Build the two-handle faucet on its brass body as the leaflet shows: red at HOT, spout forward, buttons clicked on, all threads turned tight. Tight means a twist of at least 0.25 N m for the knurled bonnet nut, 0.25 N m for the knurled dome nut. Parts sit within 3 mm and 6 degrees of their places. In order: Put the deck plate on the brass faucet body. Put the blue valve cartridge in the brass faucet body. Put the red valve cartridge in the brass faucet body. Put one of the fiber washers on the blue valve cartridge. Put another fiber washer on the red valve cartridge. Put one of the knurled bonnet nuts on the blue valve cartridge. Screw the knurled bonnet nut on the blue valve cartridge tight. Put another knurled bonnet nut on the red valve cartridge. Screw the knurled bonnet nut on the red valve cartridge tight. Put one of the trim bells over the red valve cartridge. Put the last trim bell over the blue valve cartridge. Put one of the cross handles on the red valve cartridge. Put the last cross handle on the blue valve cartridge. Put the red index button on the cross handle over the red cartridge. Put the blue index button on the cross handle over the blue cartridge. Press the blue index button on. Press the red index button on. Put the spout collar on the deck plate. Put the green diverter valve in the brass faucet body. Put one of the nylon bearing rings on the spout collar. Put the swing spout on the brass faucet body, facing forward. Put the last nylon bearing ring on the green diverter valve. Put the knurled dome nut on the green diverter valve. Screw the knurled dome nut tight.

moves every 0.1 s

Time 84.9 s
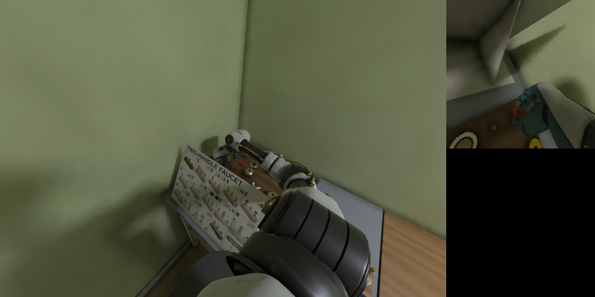C542 R495658389500600500400500506020t515529624i524565625m506565626r490540560l479539554e562603323 E452542

R505467491500473499500
R506470490500470500500r500501498l500501498
R506473489499469500500
R505477490499472500500
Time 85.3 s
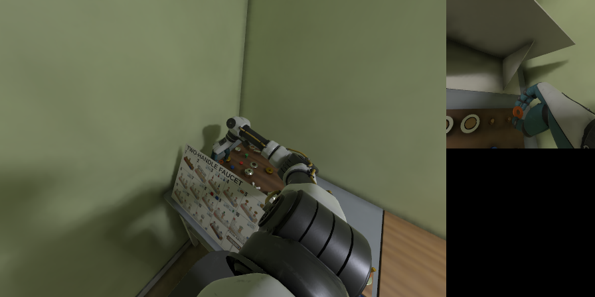C542 R497645385500600500407500464020t515529624i524565625m506565625r490541557l479540552e559597329 E452542

R503485492500478500500r500501499l500501499
R502492494500486499500
R501497496499493499500
Rr499501499l500501499
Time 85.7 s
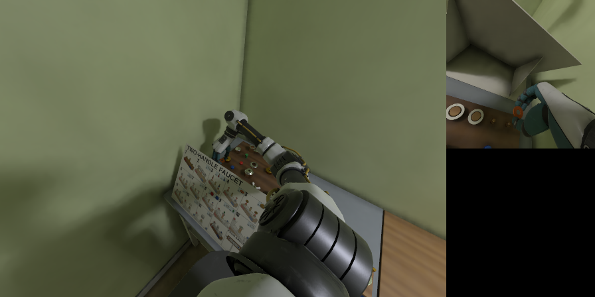C542 R499641383500600500418500443020t515529624i524565625m506565625r490542557l478541551e554597330 E452542

hold
R500498499
hold
hold
B499501495
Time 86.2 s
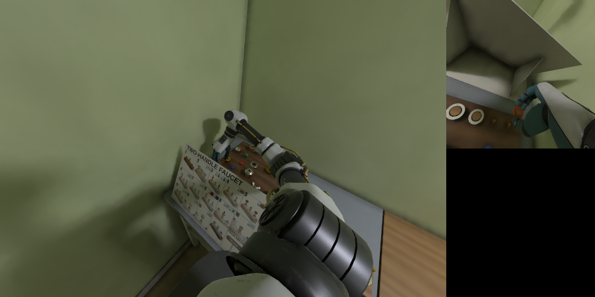C542 R499641383500600500418500443020t515529624i524565625m506565625r489543556l478541550e554597331 E452542

B496505481
B493510464
B490514450
B489516443
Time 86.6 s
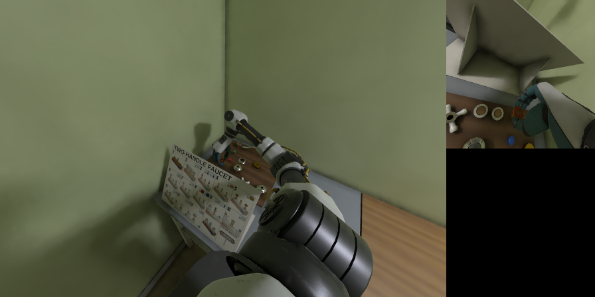C542 R499641382501600500418500443020t515529624i524565625m506565625r489543556l478541550e553597332 E452542

B490515446
B492512455
B495507473
R499501503500500500500 B498502488
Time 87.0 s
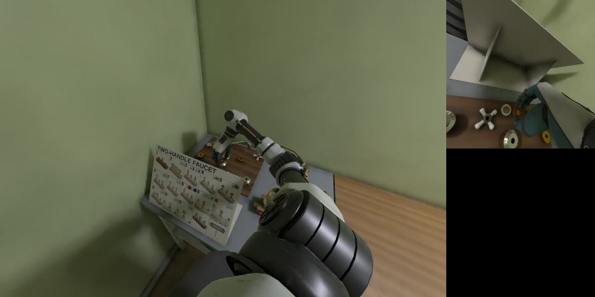C542 R499641384500600500418500443020t515529624i524565625m506565625r489543556l478541550e553598333 E452542

B497500487
B494501472
B491502455
B489503444
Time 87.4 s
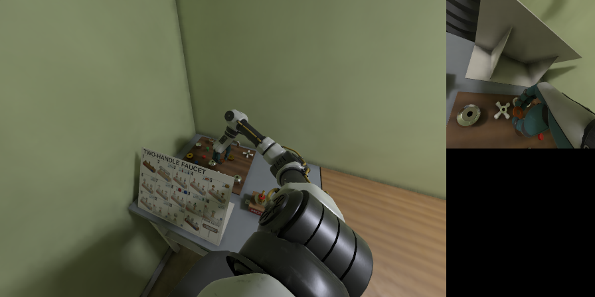C543 R499642382500600500418500443020t515529624i524565625m506565625r489543556l478541550e553597331 E452542

Rt499508499i500496499 B487504437
B486504436
R498499499 B487504439
B489503446
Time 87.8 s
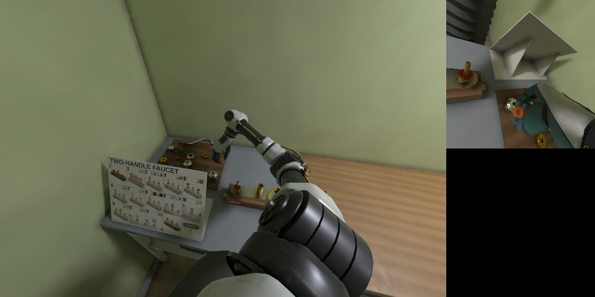C542 R498641383500600500418500443020t514529625i524564625m506565625r489543556l478541550e551597333 E452542

Rt500506498i499498499m500496498l501500501 B492502458
Rt500505499i499499500m500497499r500500501 B495501475
Rt501504499m500498499r500499502l501499502
Rt501507499m500497499r500499503l501499502
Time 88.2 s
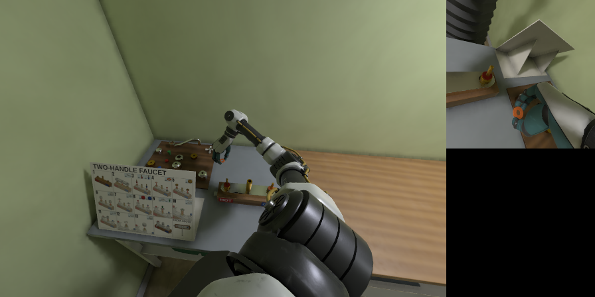C542 R498641383500600500418500443021t514528625i524564626m506565625r490542557l478541552e554597331 E452542

Rt501507498i500497499r500500501
Rm500495499
hold
hold
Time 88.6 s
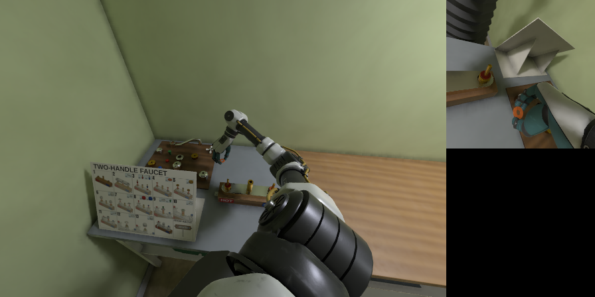C542 R499641383500600500418500443020t515529624i524564625m506564626r490542558l479540553e555597330 E452542

R502490491500495500500t501509498i499496499m500495498
R503483482500489500500r500500499l500501499
R505480470500481500500
R508481460500474500500r500501498l500501499
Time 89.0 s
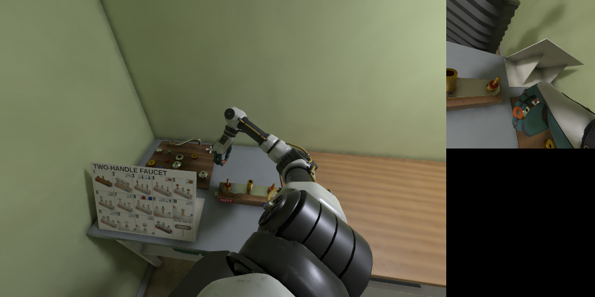C542 R500635374500600500432500426020t515529624i524564625m506564625r490542557l478541552e559594330 E452542

R509484454500471500500t500509498
R509488453500470500500
R509494457499472500500
R507499464499476500500
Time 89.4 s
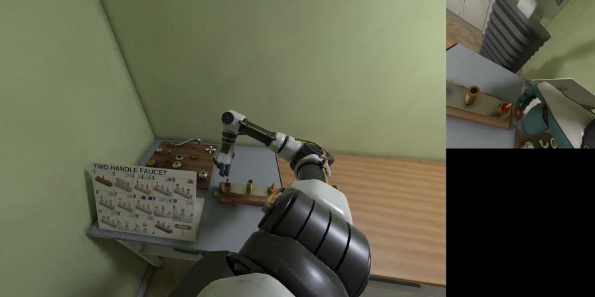C542 R504632355500600501469501405020t515529624i524564625m506564625r490543557l478542552e568587329 E452542

R504506476499484500500
R501511489499493499500
R500509496
Rt500508498i500497499
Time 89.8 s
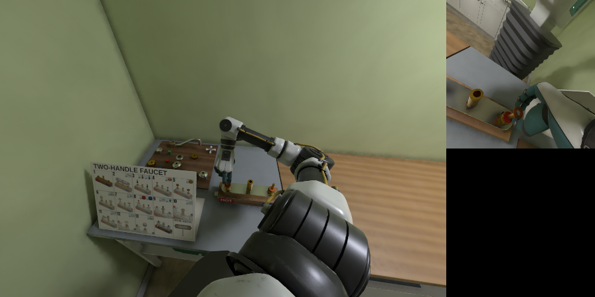C542 R505635351500600500479500402020t515529624i524564625m506564625r490543556l478542552e568589327 E452542

R499499499500500500500r500499500
R499498499
Rt501508498
hold
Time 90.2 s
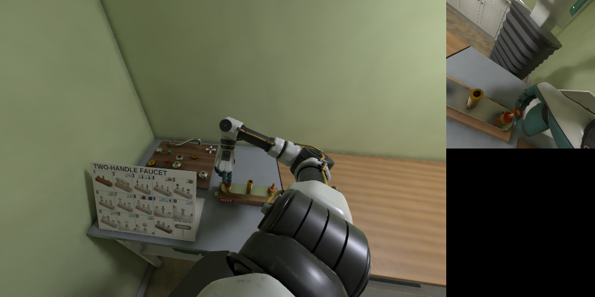C542 R505635351500600500479500402020t515529624i524564625m506564625r490542557l478542552e568589328 E452542

hold
R499500500t500509498
R499502501r500501500
R499503501m500495498
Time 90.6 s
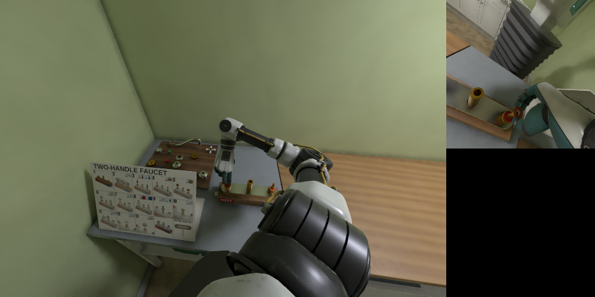C542 R505636351500600500479500402020t515529624i524564625m506564625r490543557l478542552e568591327 E452542

R499504500
R499504499
R499504499
hold
